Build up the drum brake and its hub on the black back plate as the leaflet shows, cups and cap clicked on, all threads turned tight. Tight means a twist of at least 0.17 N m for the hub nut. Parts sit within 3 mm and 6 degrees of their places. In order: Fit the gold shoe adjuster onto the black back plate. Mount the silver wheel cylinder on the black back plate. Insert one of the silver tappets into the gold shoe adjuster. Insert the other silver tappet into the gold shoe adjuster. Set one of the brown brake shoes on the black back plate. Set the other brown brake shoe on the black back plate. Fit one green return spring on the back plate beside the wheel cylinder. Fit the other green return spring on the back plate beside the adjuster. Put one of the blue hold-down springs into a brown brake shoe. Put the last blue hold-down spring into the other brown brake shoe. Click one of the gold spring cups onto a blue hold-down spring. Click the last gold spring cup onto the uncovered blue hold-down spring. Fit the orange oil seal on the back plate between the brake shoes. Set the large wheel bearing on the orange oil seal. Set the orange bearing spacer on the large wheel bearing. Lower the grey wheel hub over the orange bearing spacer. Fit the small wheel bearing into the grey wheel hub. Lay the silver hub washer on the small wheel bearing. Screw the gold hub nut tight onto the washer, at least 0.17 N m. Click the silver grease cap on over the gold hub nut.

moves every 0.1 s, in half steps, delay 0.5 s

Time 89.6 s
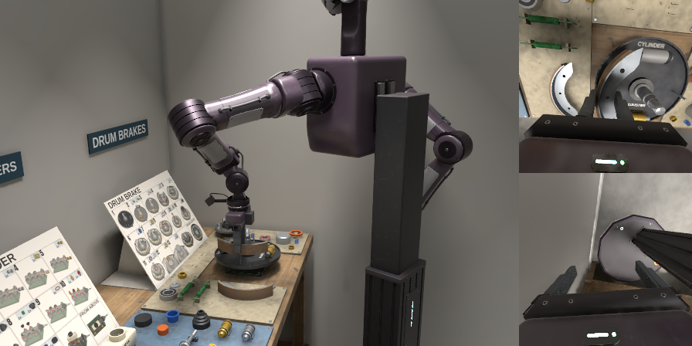C514 R612697625501600501503501400110e646566591 L482639575500600500525500597032e461534513

L504526502
L504518500
L504510500
hold
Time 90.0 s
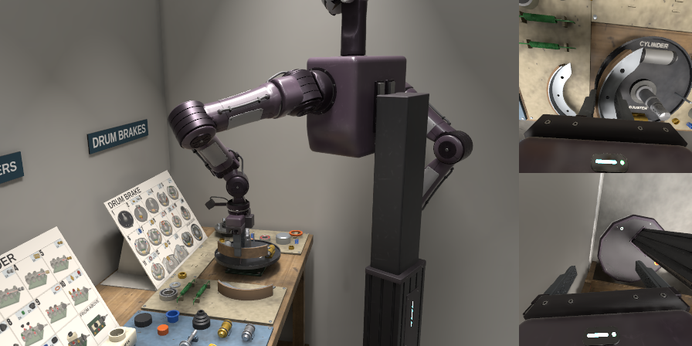C514 R612697625501600501503501400110e646566591 L482643575500600500525500597032e460536515

L502500499
hold
hold
L502502499500500500510
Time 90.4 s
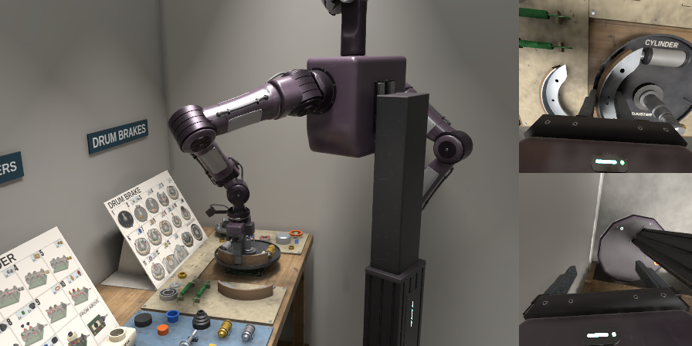C514 R612697625501600501503501400110e646566591 L482649575500600500525500597032e460538516

hold
hold
hold
hold
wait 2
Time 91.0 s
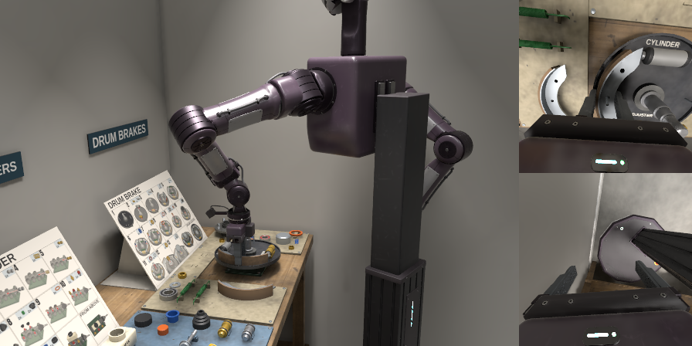C514 R612697625501600501503501400110e646566591 L482649575500600500525500597032e460538516

hold
L503498501
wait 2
L503478501
L502456499
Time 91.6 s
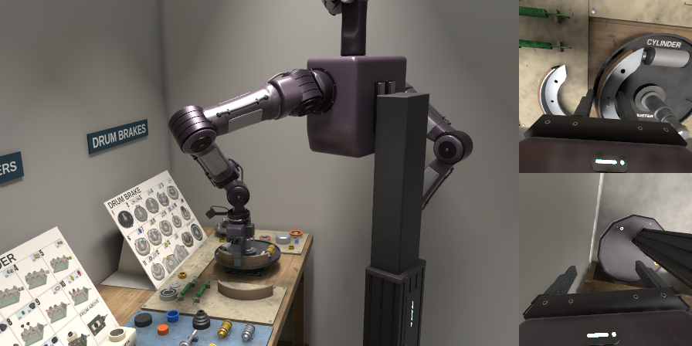C514 R612697625501600501503501400110e646566591 L482649575500600500525500597042e460538516

L501442497
L502440492498500501507
L506458461498498501500
L508482432
L511506411500496500500
L511520404
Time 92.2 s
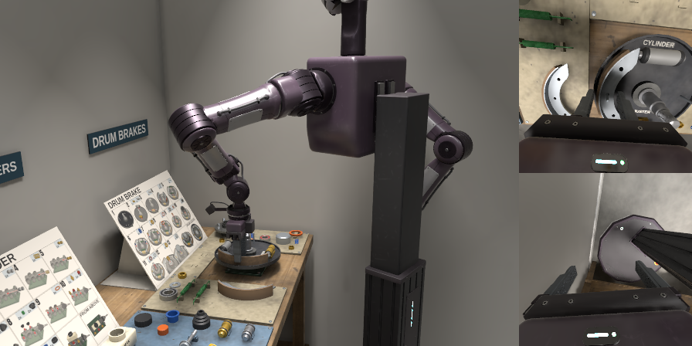C514 R612697625501600501503501400110e646566591 L482643575500600500525500597042e461534513

L512532406500496500500
L510540417
L507542442500498500500
L505540469500498500500
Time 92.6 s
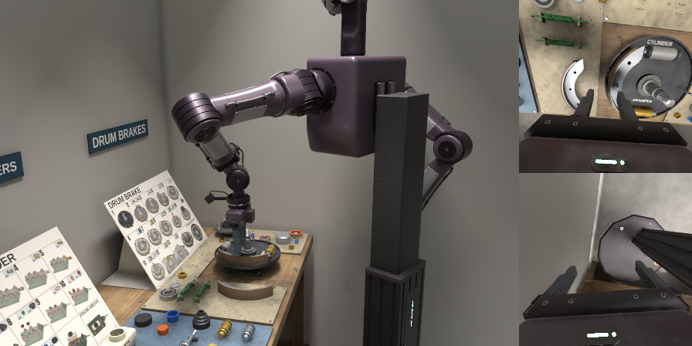C514 R612697625501600501503501400110e646566591 L483636564500600500524500597049e468526500

L503528489
L501516497
L501506502
hold
